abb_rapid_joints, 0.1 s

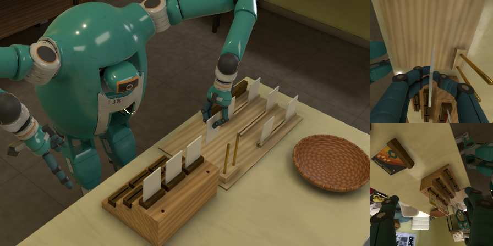R joints 71 119 -56 111 136 -69 -144, 379 -391 1094, 22 42 -88, -89 45 -1, 126, tips 0 -75 146, 12 74 147, -12 74 147. L joints 104 77 -101 123 -80 57 67, 391 196 915, 0 -20 -98, 100 9 -2, 0, tips 0 9 144, 12 -6 146, -12 -6 146. Torso joints 468. Base. Camera 1231 -852 2025, -52 56 -64, 70 71 5
T_ROB_R: MoveAbsJ [71.1,119.0,-55.7,110.6,135.7,-69.4,-143.8], vmax, fine, tool0;
T_ROB_R: g_MoveTo 126.1;
T_ROB_R: Set_thumb [0.0,-74.9,145.6];
T_ROB_R: Set_index [11.5,73.7,146.7];
T_ROB_R: Set_middle [-11.5,73.7,146.7];
T_ROB_L: MoveAbsJ [104.2,77.3,-100.6,122.7,-80.4,56.9,67.1], vmax, fine, tool0;
T_ROB_L: g_MoveTo 0.0;
T_ROB_L: Set_thumb [0.0,8.7,144.0];
T_ROB_L: Set_index [11.5,-6.3,145.7];
T_ROB_L: Set_middle [-11.5,-6.3,145.8];
Set_torso [467.9];
Set_base [0.0,0.0,0.0];

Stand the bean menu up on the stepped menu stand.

T_ROB_R: MoveAbsJ [71.2,119.3,-55.7,110.6,135.9,-69.4,-144.0], vmax, fine, tool0;
T_ROB_R: Set_index [11.5,73.6,146.8];
T_ROB_R: Set_middle [-11.5,73.6,146.8];
T_ROB_L: MoveAbsJ [107.2,69.6,-98.6,122.2,-79.8,57.6,75.4], vmax, fine, tool0;
T_ROB_L: Set_thumb [0.0,-12.9,131.3];
T_ROB_L: Set_index [11.5,10.6,136.7];
T_ROB_L: Set_middle [-11.5,10.5,137.0];
